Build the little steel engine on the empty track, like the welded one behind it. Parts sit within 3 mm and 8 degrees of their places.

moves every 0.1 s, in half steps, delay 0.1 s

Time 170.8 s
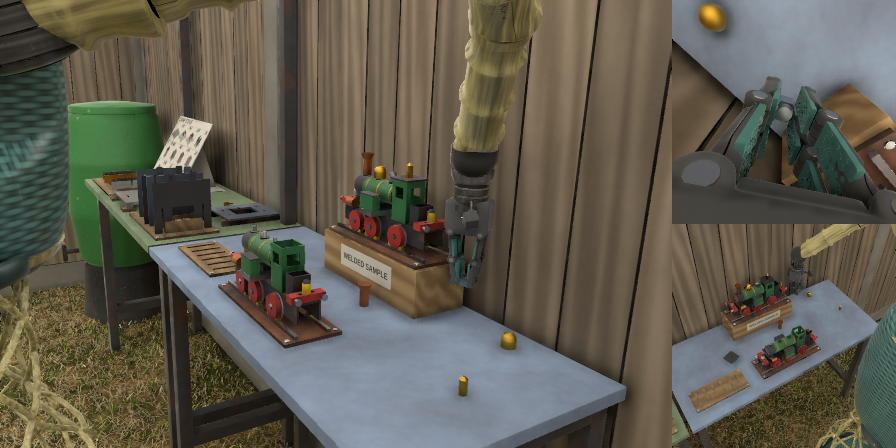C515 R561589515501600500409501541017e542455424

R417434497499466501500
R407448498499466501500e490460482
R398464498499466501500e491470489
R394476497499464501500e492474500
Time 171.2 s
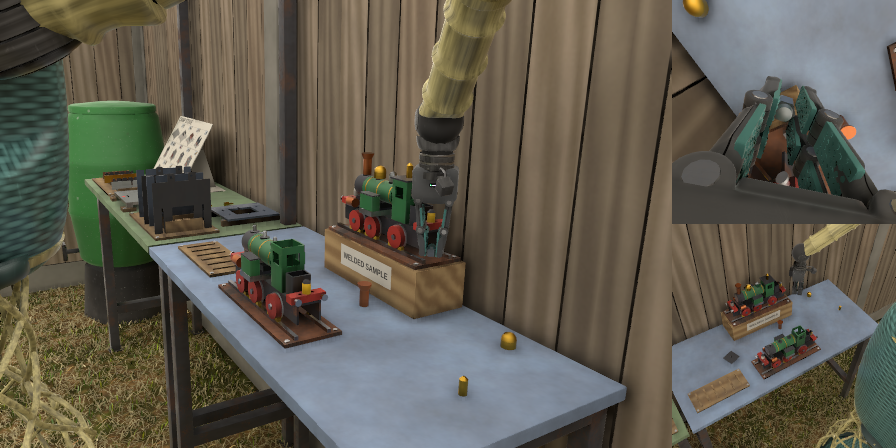C515 R541578514501600500401501517017e540446420

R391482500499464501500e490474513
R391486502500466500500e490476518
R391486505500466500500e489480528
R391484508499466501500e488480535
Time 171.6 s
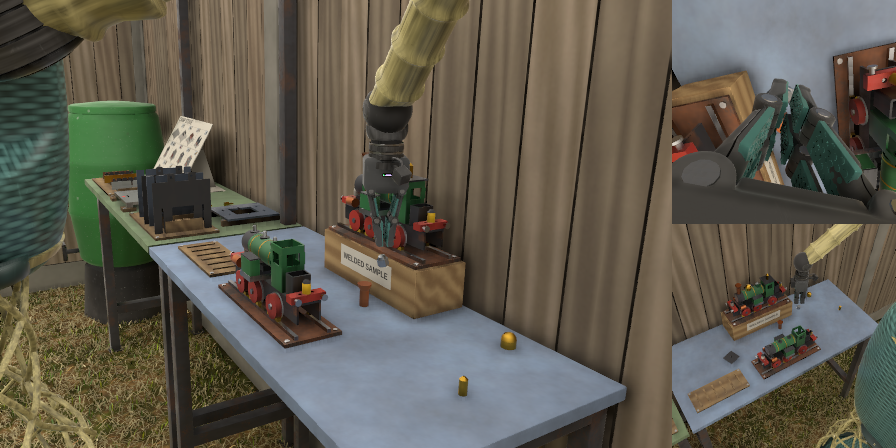C515 R518574514501600500400501491007e538440424

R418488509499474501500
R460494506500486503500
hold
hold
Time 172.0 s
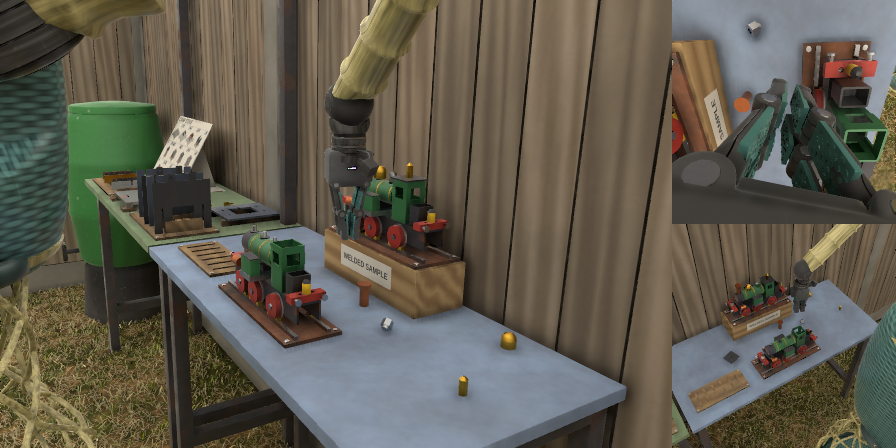C515 R507572515500600500402500478007e536438428

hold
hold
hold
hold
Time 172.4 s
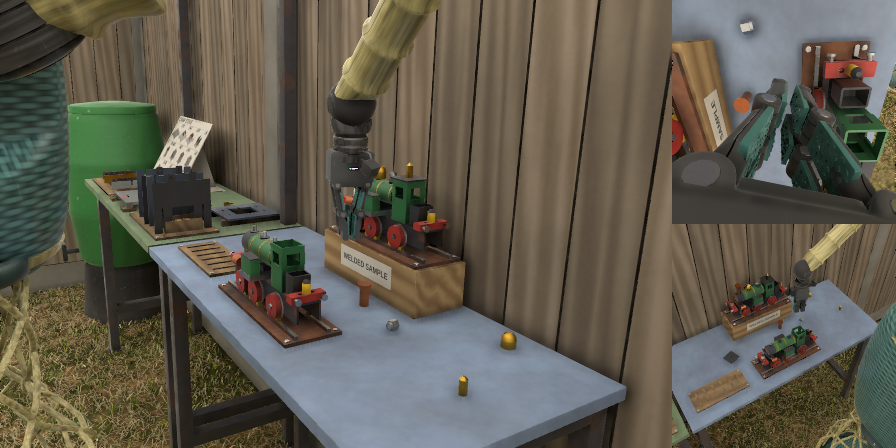C515 R507572515500600500402500478007e536438428

R500500500500500500538
hold
hold
hold
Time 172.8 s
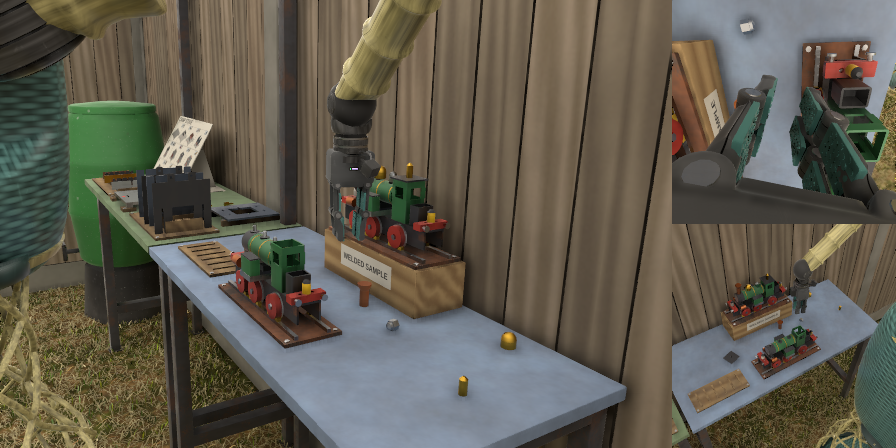C515 R507573515500600500402500478038e536438428

hold
hold
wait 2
R503494497
R510492493500504500500
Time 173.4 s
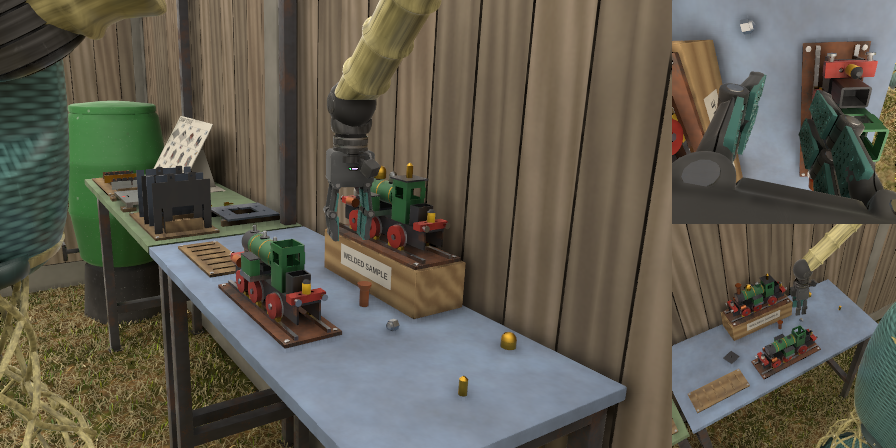C515 R507572515500600500402500478045e536438427

R518500487500510500500
R527514481500516500500
R530524481503524500500
R528526483503530500493e510518479
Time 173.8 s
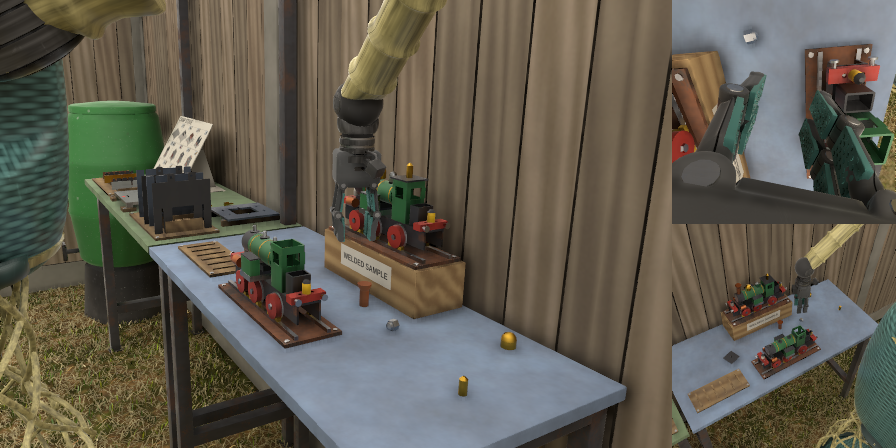C515 R512574512500600500401500487045e537439423

R525528483503532500500e510518482
R522528483503534500500e506514489
R522530486504536499500e504514493
R521532487503536497494e506516494
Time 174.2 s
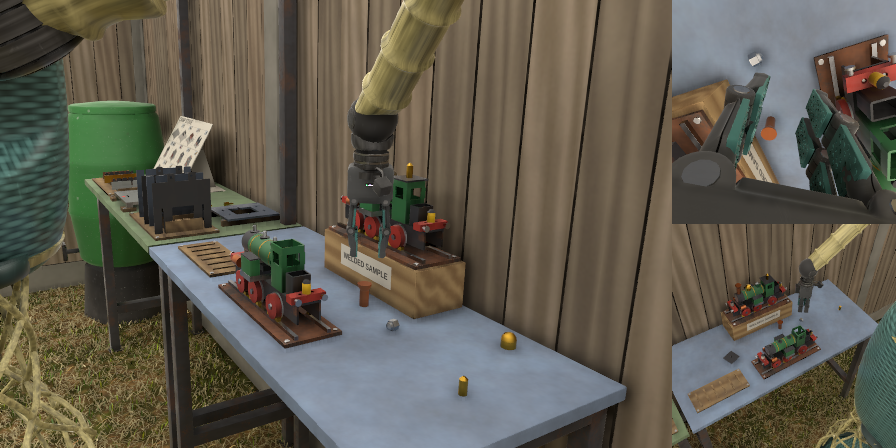C515 R518580509500600503401500512038e539442420

R518534487501534499500
R515536490503534500500
R514536491504534499500
R513538493503536497500e506520508
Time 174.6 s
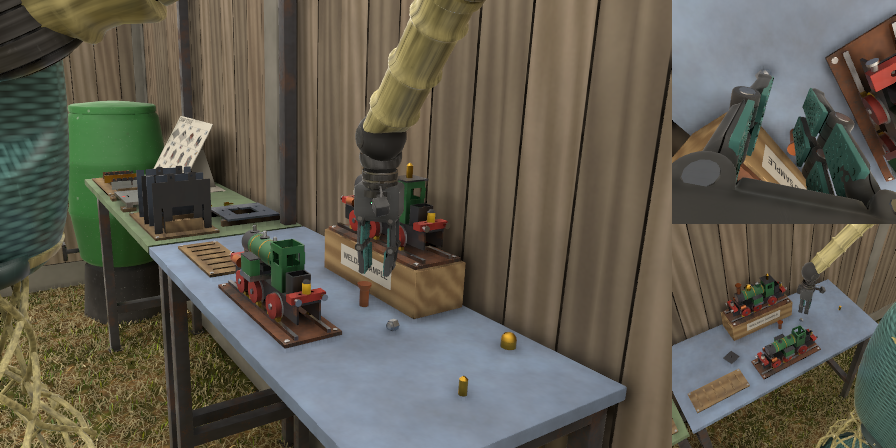C515 R522588506501600504408500538032e540446420

R508538494501536499500e506524511
R507540496501534499500e506522511
R506540497503534497500e504522516
R506542497503534497500e506526514
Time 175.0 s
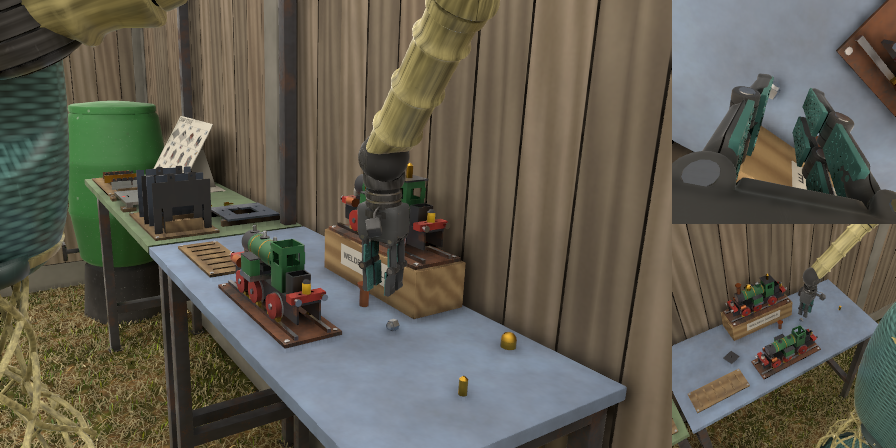C515 R524596505504600505421500561032e541451423

R503544497503530497500e506528514
R503546497501524499500e506532517
R501538499501514499500e504526513
R500526500501506499500e502518513
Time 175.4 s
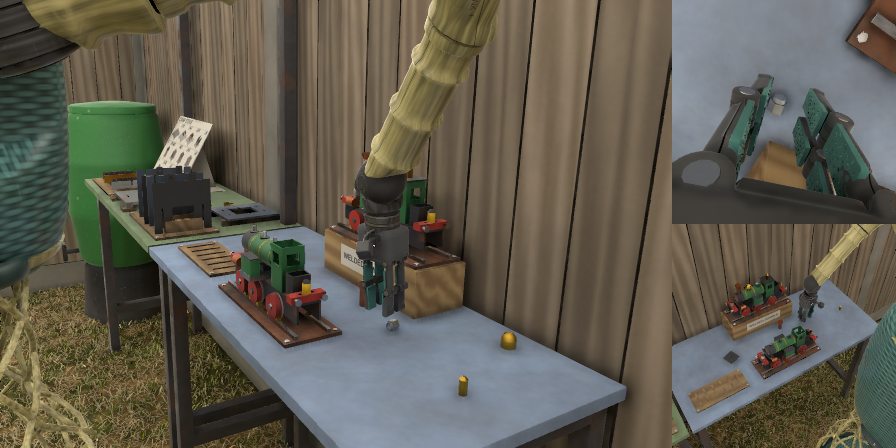C515 R525606504506600505435500576032e542458427

R499512499500502500500e500510508
Re500504503
R499498501
hold
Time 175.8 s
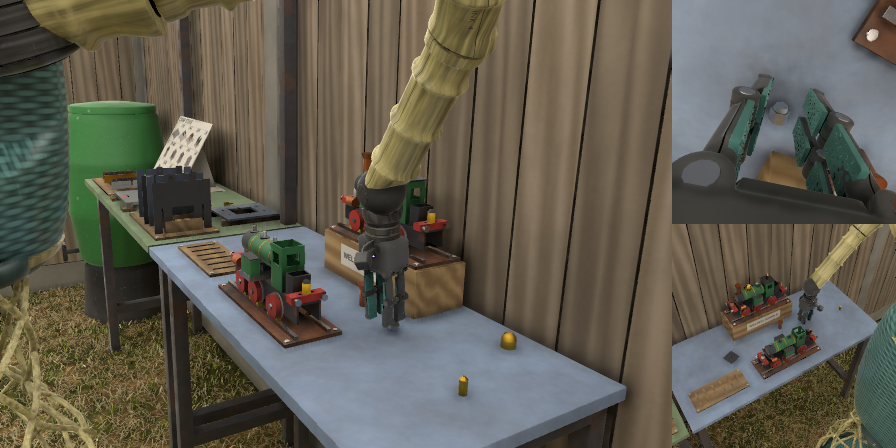C515 R525609504507600505437500577032e542459427

hold
R500504500
R500508500500498500500
R500510500
R500510503499498501500
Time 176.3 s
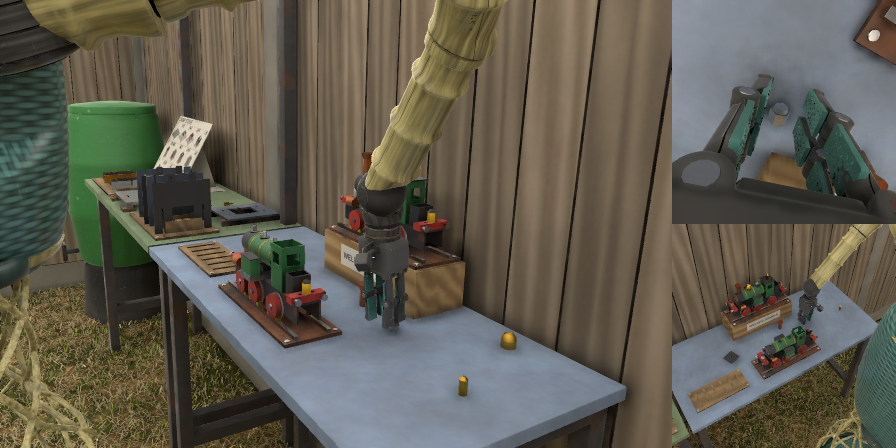C515 R525610504506600505436500577032e543460428

R500512503
R500512500
R500510500
R500508500
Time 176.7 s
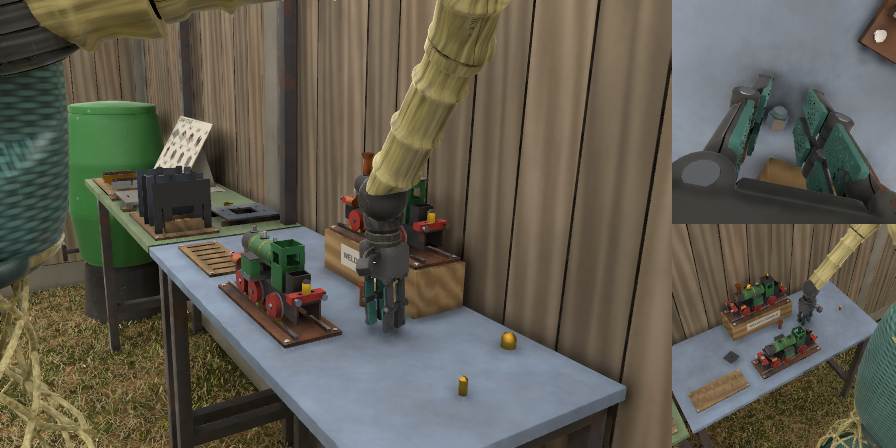C515 R525612504506600505435500576032e543461430

R500510500
R500510500
hold
hold
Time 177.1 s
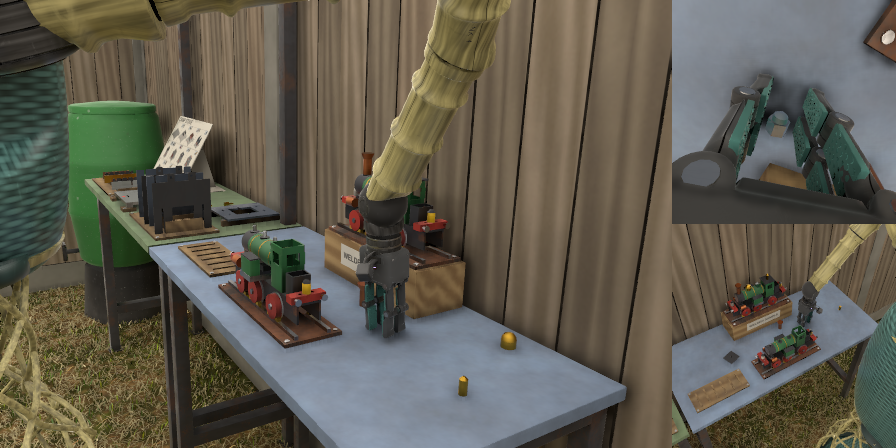C515 R525615504506600505435500576032e543462431

hold
R499500501500500500479
hold
hold
hold
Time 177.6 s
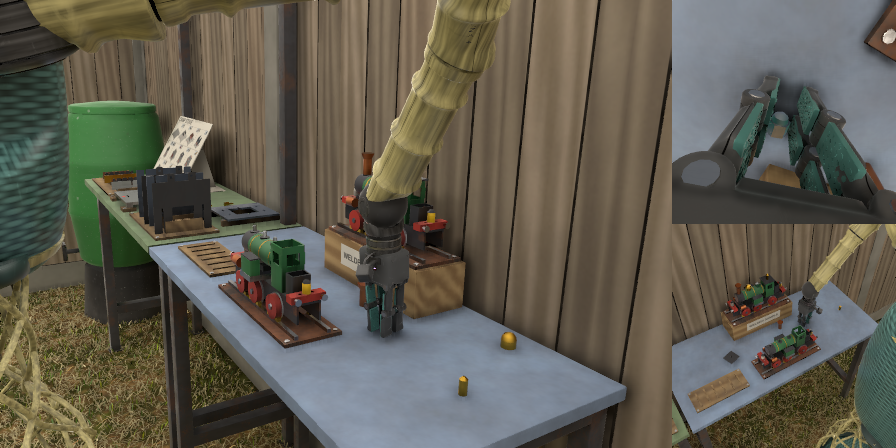C515 R525615505506600505435500576019e543462431

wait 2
R500494500
R500488500e501496487
R499476499500498500500
R497466500
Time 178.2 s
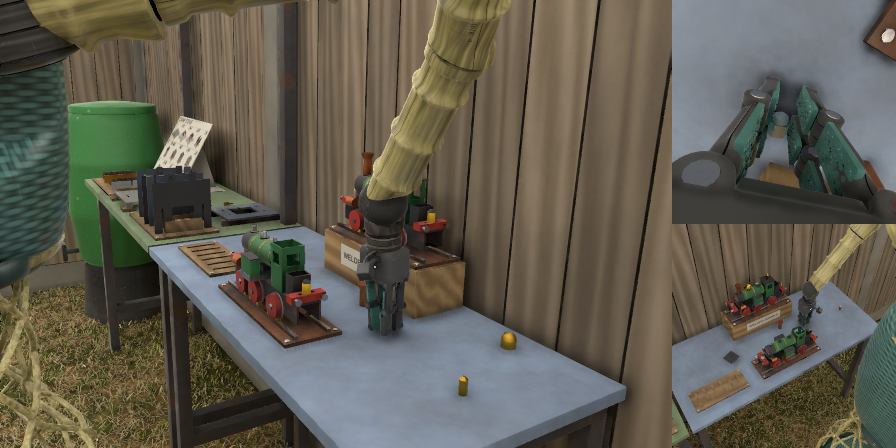C515 R525613504506600505435500576019e543461429

R497458503497494503500
R496458501494490506500
R496456501493484507500
R494458500490482507500e498484487
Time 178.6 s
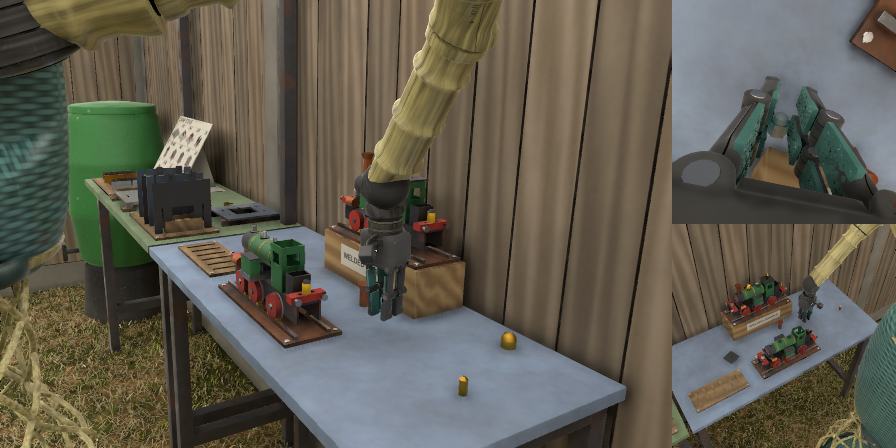C515 R525604505503600503431500572019e542455427

R494462503489480509500e499488493
R494468503490480510500
R494472503489480509500
R496472501489480509500
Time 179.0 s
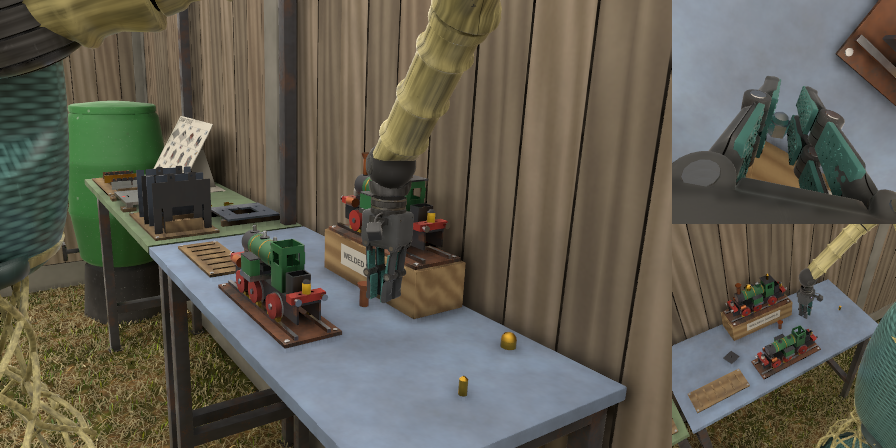C515 R524597505496600495421500561019e541452426

R494474500490478507500
R493478501489478506500
R493478501486480506500
R493478504486480506500e497498514
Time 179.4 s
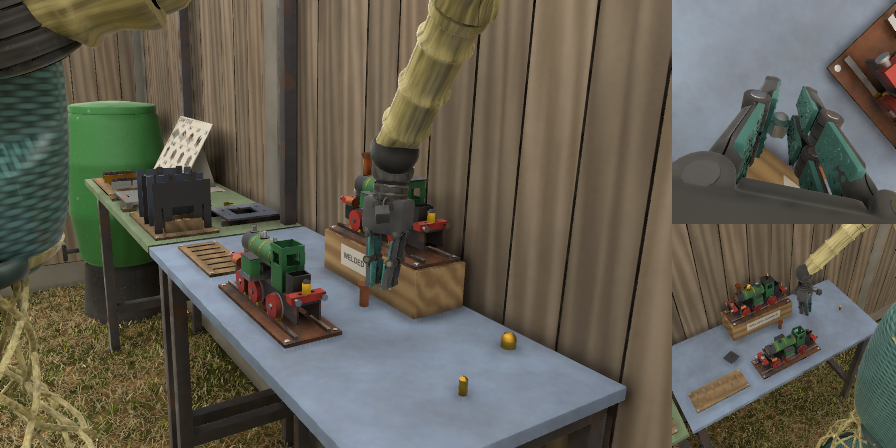C515 R523591505493599486412500548019e540451428

R492478503489480506500
R492478500489480506500
R493476501487480504500
R492478503486480503500
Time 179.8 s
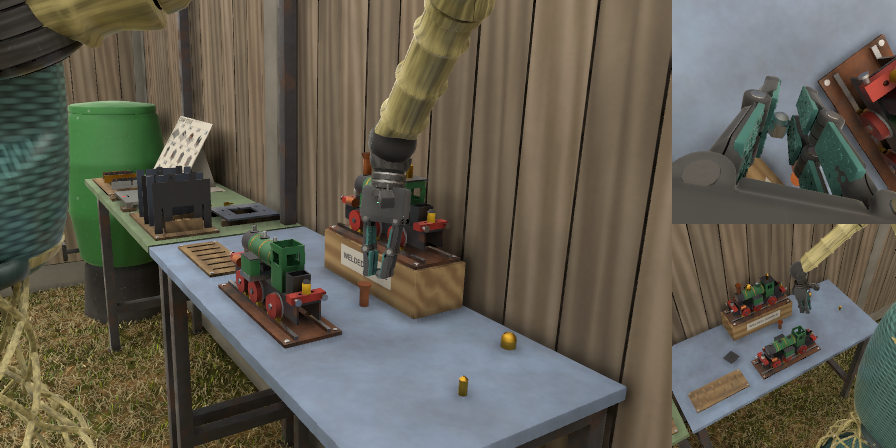C515 R521586505491597476406500534019e539450432

R490478504486478503500
R490478504486478503500
R490480504486480503500
R489480503487480502500e492496528
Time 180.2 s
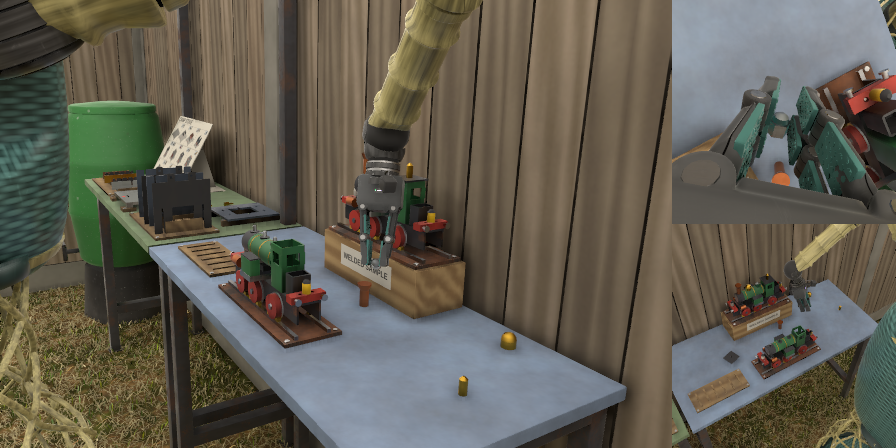C515 R520582506494594466402500520019e538448437

R487480504487480502500
R487480504487480502500
R487480504486480500500
R486480506486480500500
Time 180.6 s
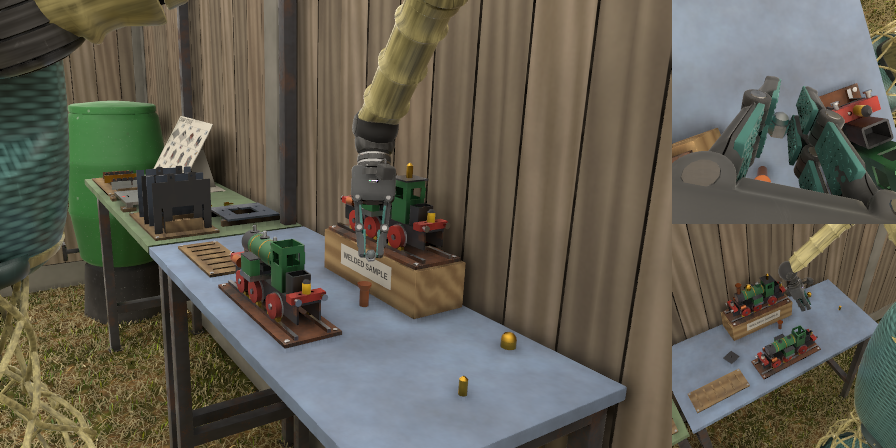C515 R517578507499590456400500503019e534445446

R486482506487480499500
R486482506487480499500
R486484506486478497500e482492538
R485484507486478497500
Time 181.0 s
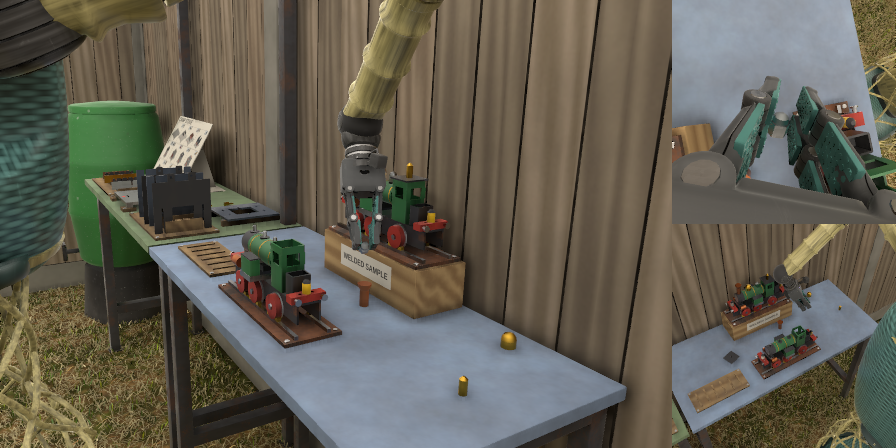C515 R515574508507585447401500488019e531443454

R483486509486480497500
R483484509487480496500
R482486507487480496500
R482488507487480496500
